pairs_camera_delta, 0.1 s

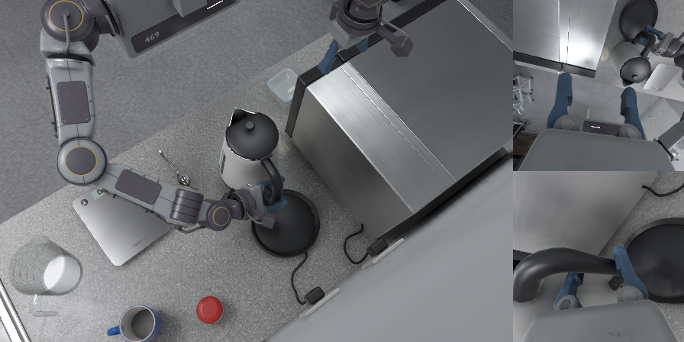R 53 49 967, 80 -24 55, 13 97 23, 41. L 156 -208 747, -4 36 93, -81 53 -24, 72. Base. Camera 1077, 4 -36 -93

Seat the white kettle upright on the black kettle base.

R: position x=-4 y=+25 z=-20 rotation rx=+1.6 ry=+3.1 rz=+9.7 grip=-9 | L: position x=+0 y=+0 z=+0 | base forward=+0 left=+0 turn_left=+0.0
